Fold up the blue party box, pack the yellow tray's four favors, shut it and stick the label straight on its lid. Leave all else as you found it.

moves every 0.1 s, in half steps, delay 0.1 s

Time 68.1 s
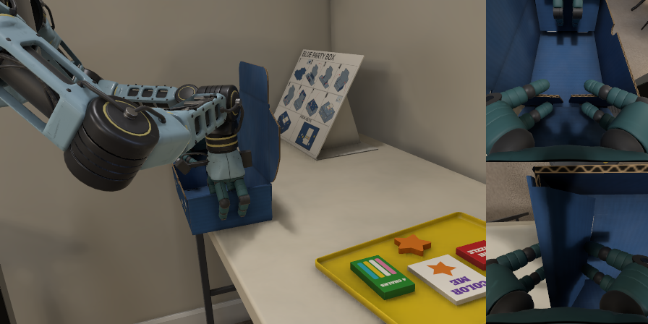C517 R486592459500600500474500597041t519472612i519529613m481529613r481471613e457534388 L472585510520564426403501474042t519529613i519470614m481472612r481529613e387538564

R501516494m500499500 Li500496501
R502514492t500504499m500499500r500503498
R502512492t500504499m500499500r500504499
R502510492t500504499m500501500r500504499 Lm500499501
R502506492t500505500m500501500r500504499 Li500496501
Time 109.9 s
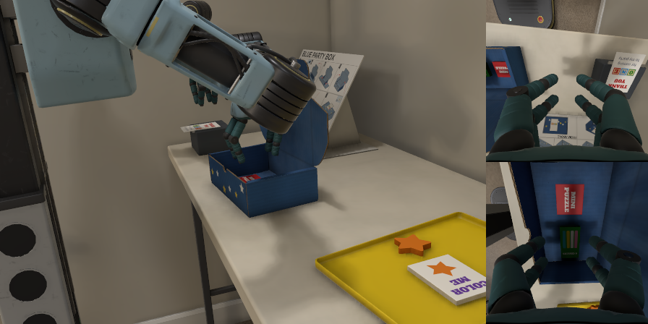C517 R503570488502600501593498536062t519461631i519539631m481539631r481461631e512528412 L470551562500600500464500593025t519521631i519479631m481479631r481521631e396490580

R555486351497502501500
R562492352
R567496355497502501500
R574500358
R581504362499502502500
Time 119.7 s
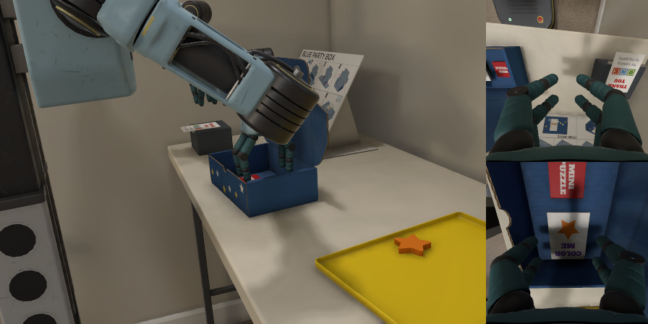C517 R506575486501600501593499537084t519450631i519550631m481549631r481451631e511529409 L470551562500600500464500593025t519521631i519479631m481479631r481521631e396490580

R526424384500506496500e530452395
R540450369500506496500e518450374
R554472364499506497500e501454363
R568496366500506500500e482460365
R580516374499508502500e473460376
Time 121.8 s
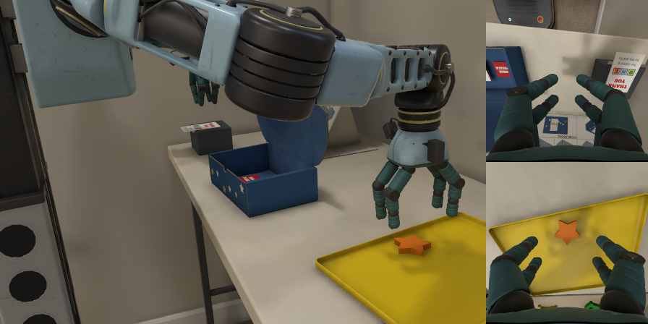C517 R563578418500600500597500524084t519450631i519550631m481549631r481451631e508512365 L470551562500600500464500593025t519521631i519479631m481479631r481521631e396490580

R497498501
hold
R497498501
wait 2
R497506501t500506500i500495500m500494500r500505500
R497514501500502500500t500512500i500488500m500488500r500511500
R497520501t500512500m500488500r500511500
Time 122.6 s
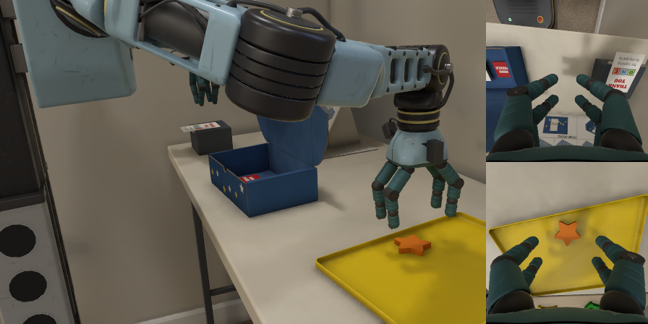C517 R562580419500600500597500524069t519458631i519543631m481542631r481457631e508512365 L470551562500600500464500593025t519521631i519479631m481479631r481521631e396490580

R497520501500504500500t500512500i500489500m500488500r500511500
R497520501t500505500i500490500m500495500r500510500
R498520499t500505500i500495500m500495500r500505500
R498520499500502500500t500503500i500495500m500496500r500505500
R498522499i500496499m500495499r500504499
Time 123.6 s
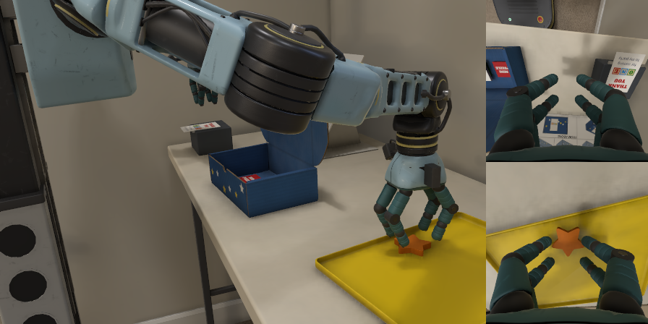C517 R562589419500600500598500521044t519469631i519530631m481530631r481471631e508516368 L470551562500600500464500593025t519521631i519479631m481479631r481521631e396490580

R498526499
R498520499
hold
hold
hold
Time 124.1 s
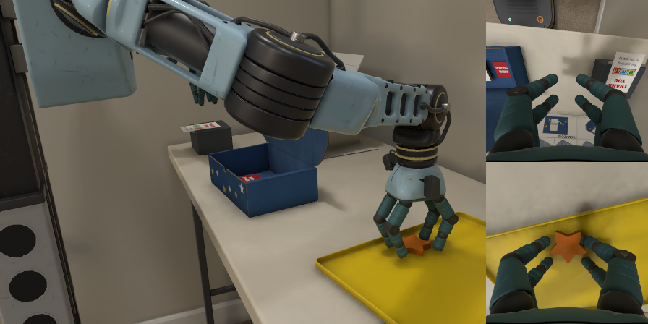C517 R562592419500600500598500522046t519469631i519531631m481531631r481469631e508517369 L470551562500600500464500593025t519521631i519479631m481479631r481521631e396490580

R498498499
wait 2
R498500499t500506500i500495500m500494500r500506500
Rt500512500i500489500m500488500r500512500
R498502499t500512500i500489500m500488500r500512500
R498502499t500502500i500496500m500496499r500504499
Rt500504499i500492498m500493498r500507498
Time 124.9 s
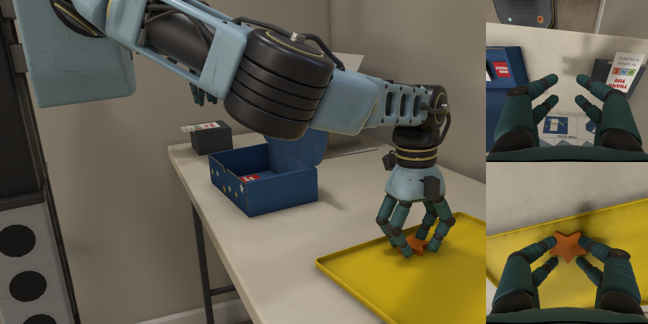C517 R562593419500600500598500521030t519477631i519524631m481521631r481480631e508517369 L470551562500600500464500593025t519521631i519479631m481479631r481521631e396490580

R498498499t500507497i500487496m500490496r500511496
R498486499t500508497
R497472501t500510497i500486496m500491497r500509497
R486448511501500498500t500509498m500495499
R466432524
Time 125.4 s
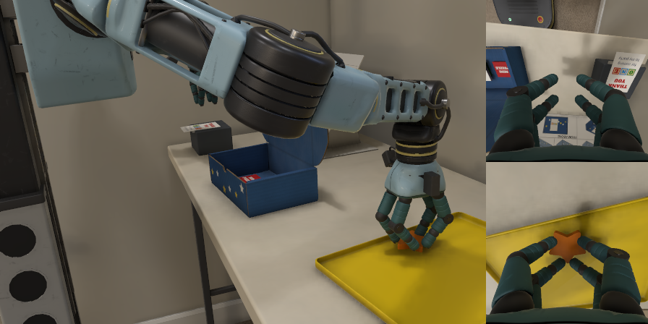C517 R562589420500600500598500522027t519479630i519522631m481510627r481491627e508516368 L470551562500600500464500593025t519521631i519479631m481479631r481521631e396490580

R433432548501498498500r500501500
R401444573503496499500
R383454588504494497500
R374458597504492497500
R372460601503492499500
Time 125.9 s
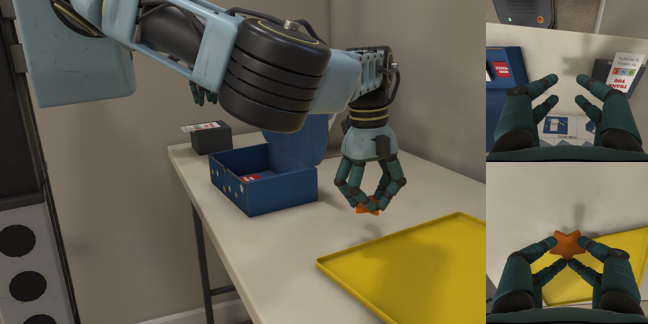C517 R543577434503600501597497525027t519479631i519522631m481509627r481492627e507515365 L470551562500600500464500593025t519521631i519479631m481479631r481521631e396490580

R375462604502492501500e521524550
R381464610502492501500
R389468618502492501500
R400474627502492501500
R410478637501492503500
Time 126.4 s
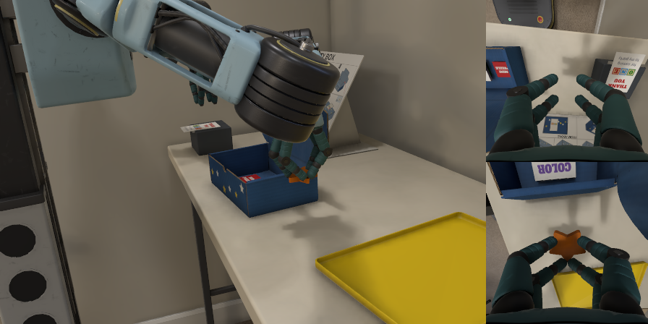C517 R518570459503600502595496530027t519479631i519522631m481509627r481492627e512522381 L470551562500600500464500593025t519521631i519479631m481479631r481521631e396490580

R422486645501492503500
R433490650501492503500
R439494651499492502500e494504661
R445498653499492502500e483492660
R447500654499494502500
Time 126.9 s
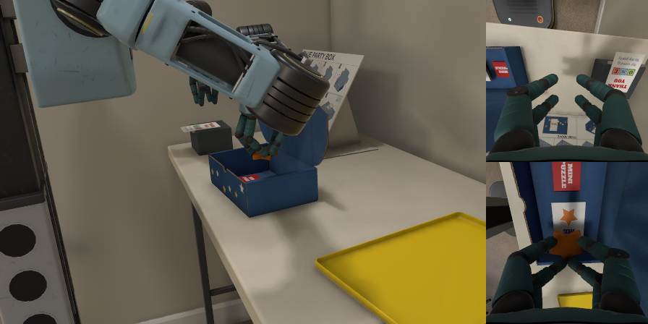C517 R504568491501600500593499536027t519479631i519522631m481509627r481492627e513526415 L470551562500600500464500593025t519521631i519479631m481479631r481521631e396490580

R448502646499496502500
R463500602
hold
hold
R500500500
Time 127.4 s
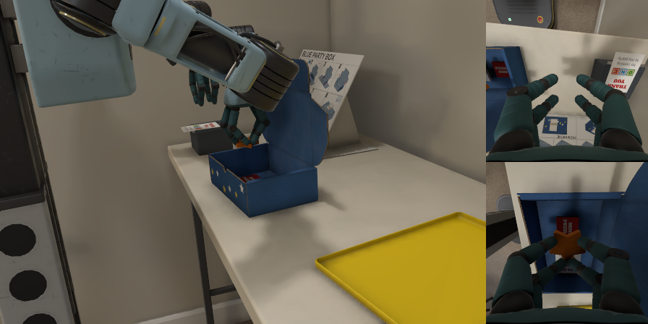C517 R497568510500600499593500537027t519479631i519522631m481509627r481492627e506523435 L470551562500600500464500593025t519521631i519479631m481479631r481521631e396491580

hold
hold
R498536499
R499572497
R500600496
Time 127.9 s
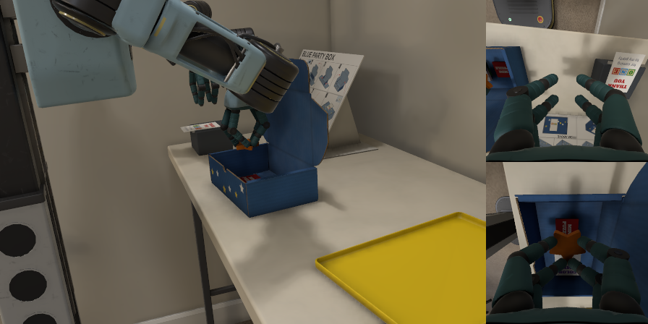C517 R497573511500600500593500537027t519479631i519522631m481509627r481492627e505525435 L470551562500600500464500593025t519521631i519479631m481479631r481521631e396490580

R500602496
R499578497
R499548497
hold
hold
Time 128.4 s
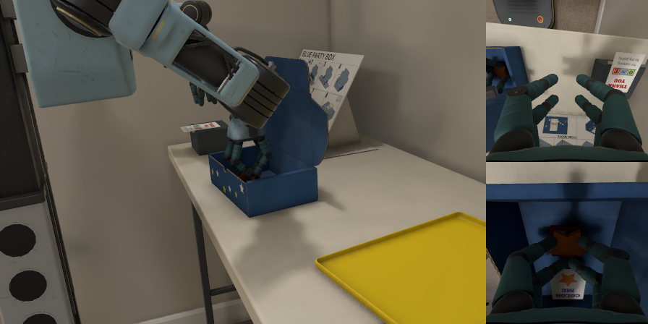C517 R497588511500600500593500537027t519479631i519522631m481509627r481492627e502529434 L470551562500600500464500593025t519521631i519479631m481479631r481521631e396490580

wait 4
R499498497
R500498496
hold
hold
hold
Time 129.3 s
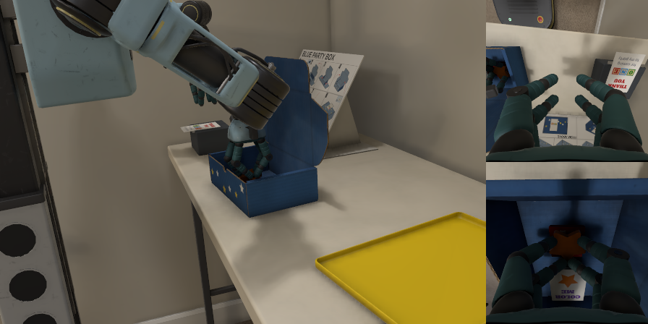C517 R497589510500600500593500537027t519479631i519522631m481509627r481492627e502530434 L470551562500600500464500593025t519521631i519479631m481479631r481521631e396490580

R499500497t500506498i500489497 L510492494501508498500
Rt500502499i500496499 L520484490502516496500
Rt500499500i500501500m500501500r500499500 L528480487500524496500
Rt500497500i500503500m500503500r500497500 L528482487500530496500
Rt500495500i500505500m500506501r500494501 L525484490501532494500
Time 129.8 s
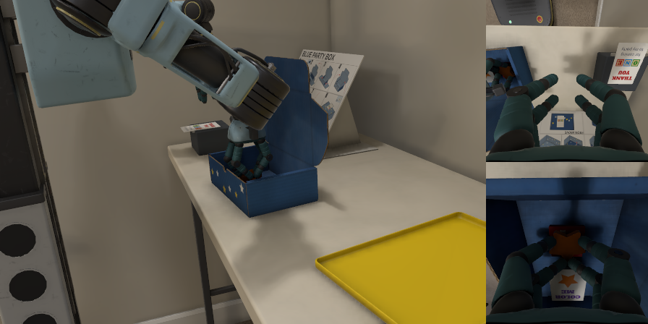C517 R497589510500600500593500537031t519477631i519524631m481510627r481491627e502530434 L474548561502600500476501597025t519521631i519479631m481479631r481521631e399495580

R498500499t500487500i500513500m500519503r500480503 L523484489501532494500
Rt500491500i500509500m500519503r500480503 L523484489502532492500
R498496499t500495500i500505500m500516502r500483502 L523484489502532492500
R499492497m500509501r500490501 L523484489500532491500
R499484497m500505501 L523484489499532493500
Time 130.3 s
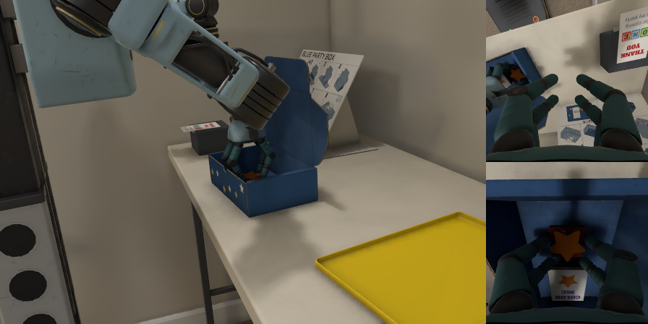C517 R497588510500600500593500537051t519467631i519533631m481530630r481470630e502530434 L480545559507600499500501600025t519521631i519479631m481479631r481521631e403499580

R499460497e513484502 L523484489499532493500
R499430493500498500500e522474500 L522484491500532491500
R504402473500480500500m500501500 L523484489500532491500
R509392449501454498500 L523484489500532491500
R516398430498424495500m500501500 L524484487500532491500
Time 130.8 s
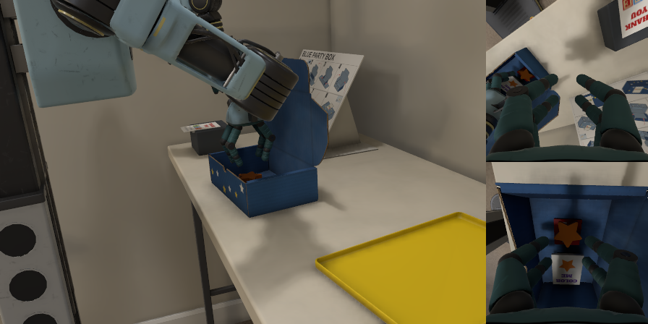C517 R498574507501600501588499547051t519467631i519533631m481532631r481468631e508525431 L485542557512599496524501597025t519521631i519479631m481479631r481521631e406501580

R523408424495402491500 L523484489500532491500
R530420423493388488500e554440446 L523486489497532492500
R535426426492382485500e557420441 L523486489497532492500
R541428429491380482500e552416438 L523486489497534492500
R545428433490380480500e542420436 L523488489499532493500
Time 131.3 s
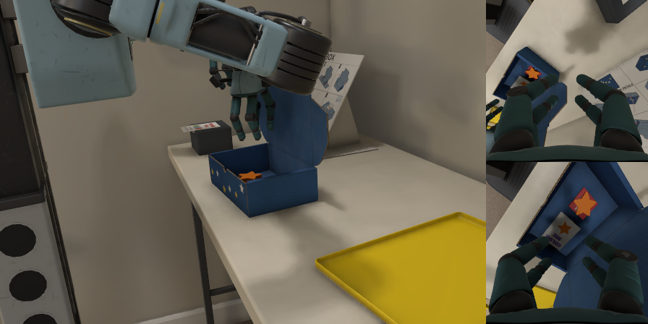C517 R505556492510599502529495596051t519467631i519533631m481533631r481468631e519512418 L490539555517598491547500588025t519521631i519479631m481479631r481521631e410504580

R549430435488382479500 L522488486498532495500
R553432439488382479500 L522488486498532495500
R558434443489380481500 L522490486496532494500
R559436446490380484500 L525490485496534494500
R561440451493380488500 L525492485495532496500
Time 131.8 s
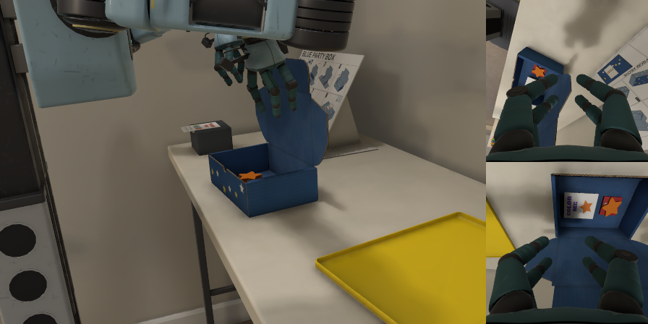C517 R516542480520598509444504583051t519467631i519533631m481533631r481468631e524499401 L496537553518597484567500575025t519521631i519479631m481479631r481521631e415507579

R559448455494380493500 L524492483495532496500
R558460461496380498500 L525494481495532497500
R558474466501382503500 L527494480496532498500
R564494468508392511500 L531496477497524501500
R567510470512406517500 L531496477
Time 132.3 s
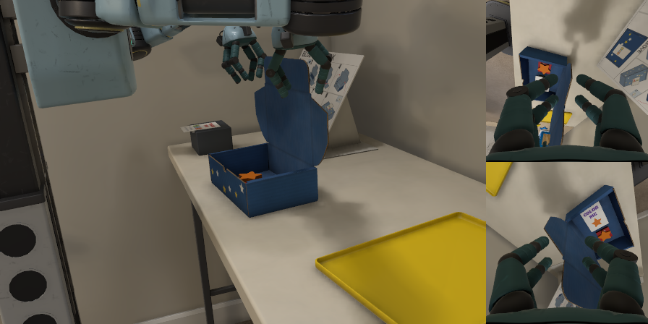C517 R529534472506597522401504511051t519467631i519533631m481533631r481468631e522495385 L502536549514596477582501557025t519521631i519479631m481479631r481521631e424510577

R551512478511438514500 L522498482
L511498490
R507502494
hold
hold
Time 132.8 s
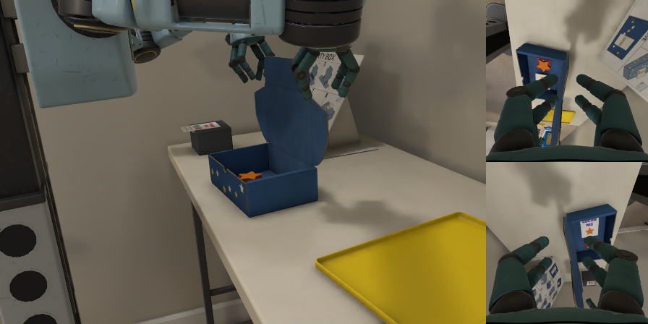C517 R535536470493596526401497484051t519467631i519533631m481533631r481468631e521497382 L505536547513596477583502556025t519521631i519479631m481479631r481521631e428511576

hold
hold
hold
R496500498500498500500 L496500498
Re499498502 Le497490501
Re499492502 Le496484500
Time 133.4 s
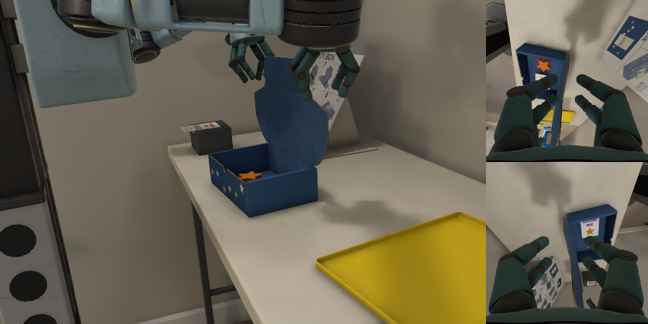C517 R535536470493596526401498483051t519467631i519533631m481533631r481468631e521497382 L505536547514596477583502556025t519521631i519479631m481479631r481521631e428511576

R498500499e497484501 L498500499e494478499
Re498478499 Le493474497
Re496474498 Le493470497
Re496472498 Le491466496
Re496470498 Le491464496
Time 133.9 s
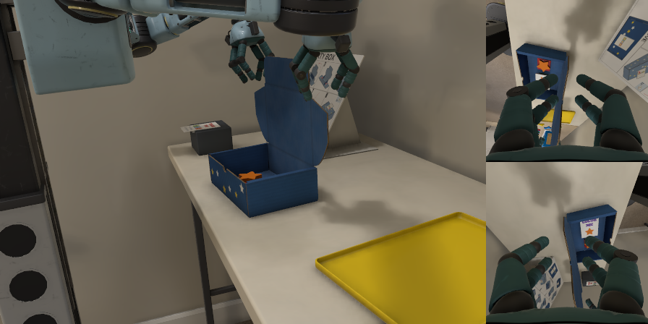C517 R535536470493596526402497483051t519467631i519533631m481533631r481468631e521492382 L505536547513596477583502556025t519521631i519479631m481479631r481521631e426505576

Re496468500 Le491462496
Re496468500 Le493462497
Re496468500 Le494464495
R498498499e496470500 L498498499500500500500e495468496
Re496474503 Le495470496
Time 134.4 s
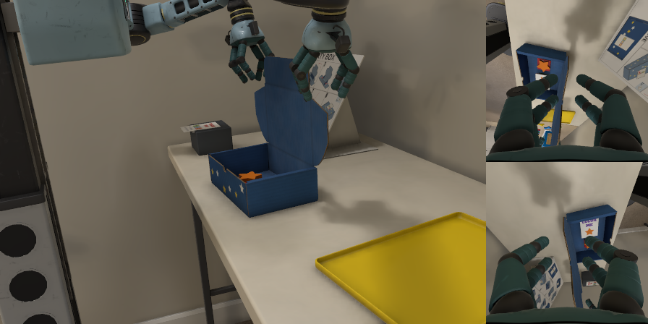C517 R535536470493596526402497483051t519467631i519533631m481533631r481468631e520486381 L505536547513596477583502556025t519521631i519479631m481479631r481521631e424497575

Re496480503 Le497476496
Re497484501 Le499482497
hold
hold
hold
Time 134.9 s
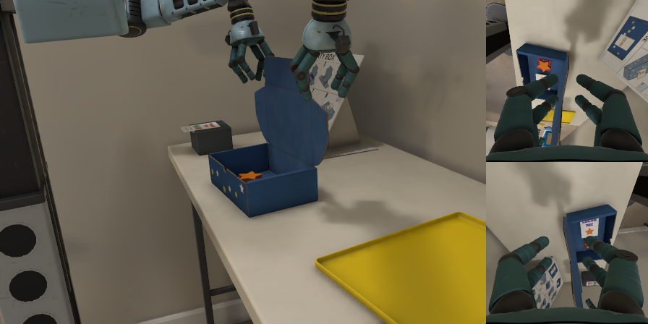C517 R535536470493596526402498483051t519467631i519533631m481533631r481468631e519482381 L505536547513596476583502556025t519521631i519479631m481479631r481521631e423493575

R498502499t500501500i500499500m500499500r500501500 L497502496t500499500i500501500m500501500r500499500
R493528506502500496500t500512500i500488500m500488500r500512500 L497528488502502496500t500498500i500504499m500504499r500496499
R486558511501498494500 L500556478503502495500t500494498i500510497m500511497r500489497
R487570514t500511500i500488500m500488500r500511500 L500570476t500498499i500504499m500504499r500496499
R491564514502498496500t500502499i500496499m500495499r500504499 L503562479t500500501i500498501m500498501r500502501
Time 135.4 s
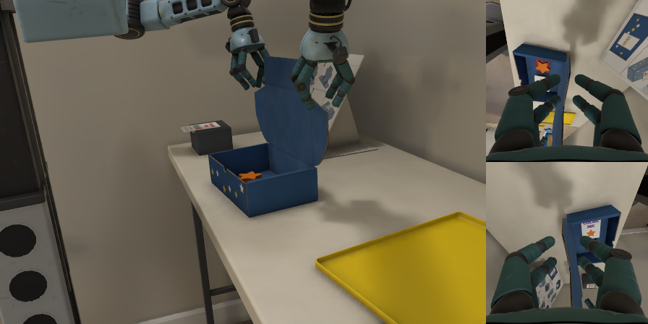C517 R534544471495596526402500482029t519478631i519523631m481522631r481478631e518486383 L505544544515596477584500555015t519517630i519486629m481485629r481514630e422496574

R496542509t500506499i500491498m500491498r500509498 L503540488
R496520505t500501500i500498500m500498500r500501500 L502520492
Rt500504500i500494499m500494499r500505499
Rt500500501i500500501m500499500r500500501
Ri500501501m500502501r500498501
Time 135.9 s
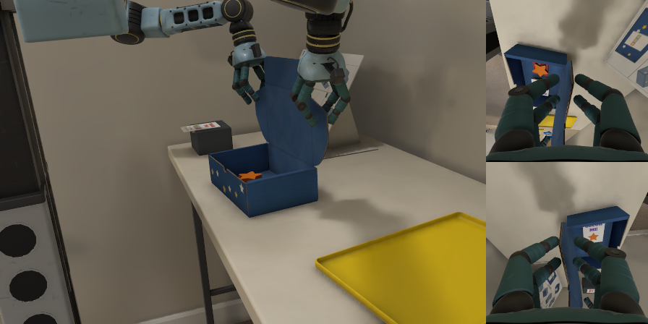C517 R534549473495596527402501482018t519482631i519517630m481516630r481484630e518488384 L506549543515596477584500555021t519519631i519481631m481481631r481519631e423498573

hold
Rt500499500
Ri500501500
L498496499
hold
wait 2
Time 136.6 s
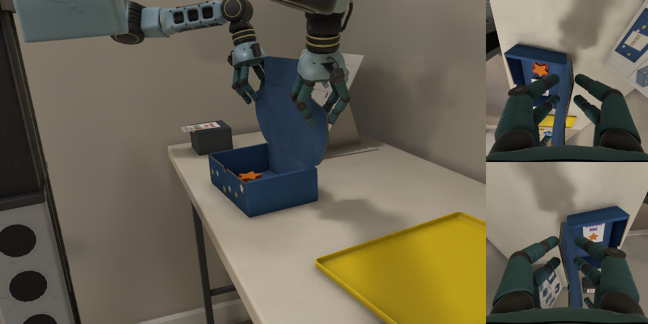C517 R534549473495596527402501482022t519481631i519519631m481518631r481481631e518488384 L506549543515596477584500555021t519518631i519481631m481481631r481519631e423498573

Rt500505500i500495500m500495500r500504500 L499498497500502500500t500494500i500505500m500505500r500495500
R495498497 L497498496
R491498496500504500500t500505500m500494500r500504500 L494498495500496500500t500494500i500505500m500505500r500494500
R487500496500510500500t500499500i500495500m500494500r500504500 L487500494500488500500t500494500i500505500m500505500r500494500
R482500496500526500500t500499500i500495500m500494500r500504500 L483500490499474497500t500494500i500505500m500505500r500495500
R475498497500544500500i500495500m500494500r500504500 L481498484498456499500t500499499i500505500m500505500r500494500
